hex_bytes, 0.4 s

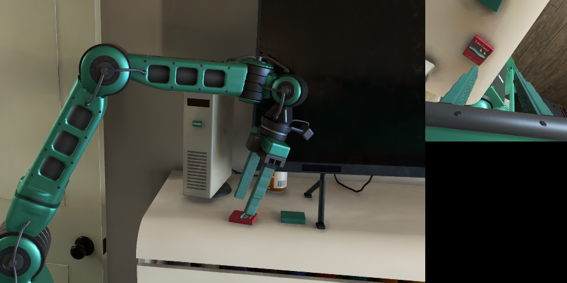R 88 407 1047, -31 95 0, 22 7 -97, 73. Camera 478, 1 25 97, 100 -3 0

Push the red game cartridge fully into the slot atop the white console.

8EF74783B8FA719B4C6DA
